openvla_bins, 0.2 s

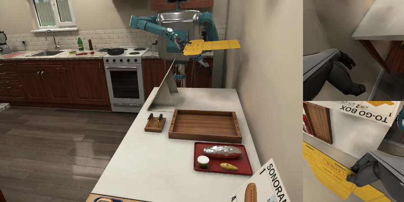R 289 -422 1591, 74 7 -67, 19 93 30, 0, tips 16 38 124, 21 49 125, 4 49 125. L 481 -238 1939, 6 91 41, -78 -22 59, 60, tips 15 -9 124, 21 -84 125, 5 -84 125. Base. Camera 670, -7 -91 -41

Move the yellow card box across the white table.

128 128 128 128 128 128 0 128 128 128 128 128 128 128 128 128 128 128 128 128 128 128 159 128 128 128 128 128 128 128 128 128 132 111 130
